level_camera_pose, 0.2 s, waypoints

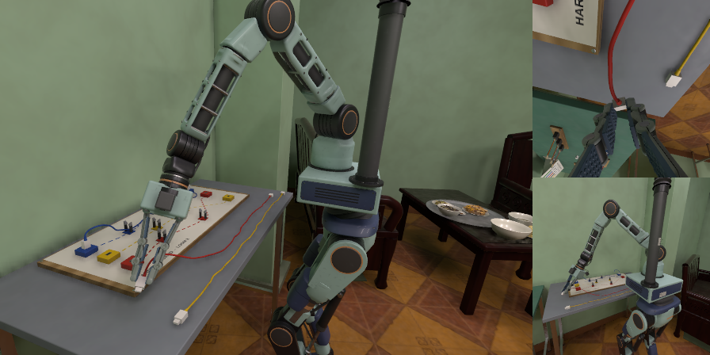R -236 357 477, -19 84 -51, 95 28 10, 17. Base. Camera 456, 1 29 96, 100 -4 0
R441589369481584449595528510017 B500500500

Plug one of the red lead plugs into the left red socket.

R439588373480589460591533526000
